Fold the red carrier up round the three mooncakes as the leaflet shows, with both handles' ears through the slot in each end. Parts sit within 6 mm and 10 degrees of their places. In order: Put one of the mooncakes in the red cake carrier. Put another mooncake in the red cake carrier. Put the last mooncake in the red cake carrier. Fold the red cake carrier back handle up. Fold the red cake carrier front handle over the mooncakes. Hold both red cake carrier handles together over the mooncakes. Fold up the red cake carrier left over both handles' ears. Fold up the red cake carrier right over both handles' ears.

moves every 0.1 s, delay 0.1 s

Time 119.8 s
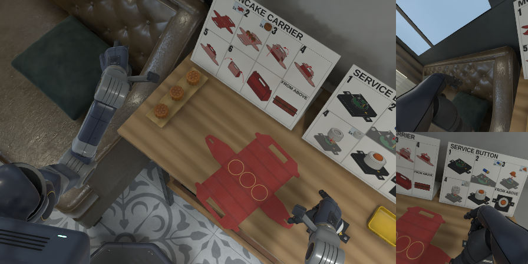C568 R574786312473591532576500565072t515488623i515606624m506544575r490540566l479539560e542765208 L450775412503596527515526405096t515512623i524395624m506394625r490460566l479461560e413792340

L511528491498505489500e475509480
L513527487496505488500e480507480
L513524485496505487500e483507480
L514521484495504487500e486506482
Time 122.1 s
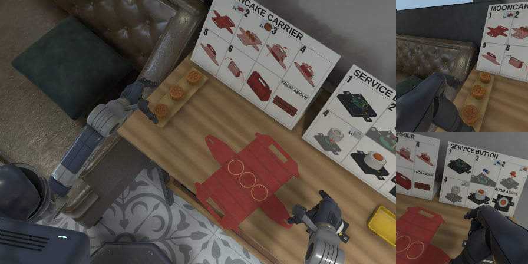C568 R574786312473591532576500565072t515488623i515606624m506544575r490540566l479539560e542765208 L468798395552585509509505401096t515512623i524395624m506394625r490460566l479461560e395800318

Rt500512502i500489502 L499507499t500488501i500515501m500512500
Rt500511501i500488501 L499510500i500514500m500512500
Rt500511499i500487495 L499512500t500487500i500510500m500512500
Rt500509494i500489490 L499512499t500495500m500505500
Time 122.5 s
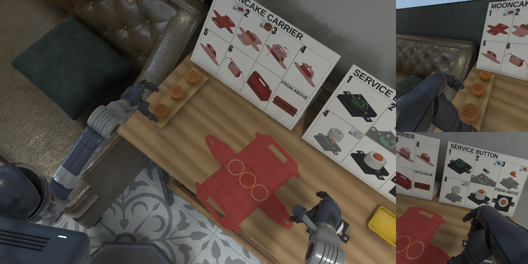C568 R574786312473591532576500565056t515498625i515595626m506544575r490540566l479539560e542765208 L468801395552585508509504400080t515502624i524409625m506404625r490460566l479461560e396800315

Rt500511487i501487483 L499511499t500495500m500505500
Rt501511484i501489487 L499509499t500496500i500502500m500501500
Rt501510488i501490493 L499506500t500490500i500504500m500503500r500499498l500500498
Rt501513494i501491499 L499503500t500497500i500501500r500499500l500499500
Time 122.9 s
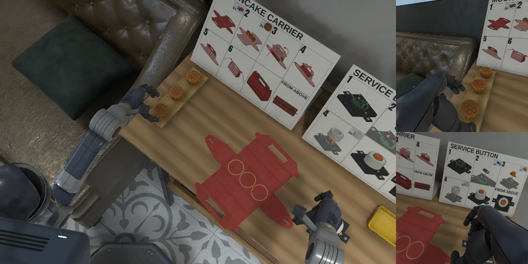C568 R574786312473591532576500565036t516510616i516579611m506544575r490540566l479539560e542765208 L468806395552585508509504400069t515495624i524413626m506411625r490460566l479461560e399801310

Ri500495500 Lt500502500i500498500l500500501
Rt500504499i500496500 Lr500500501l500500501
L499500499
hold
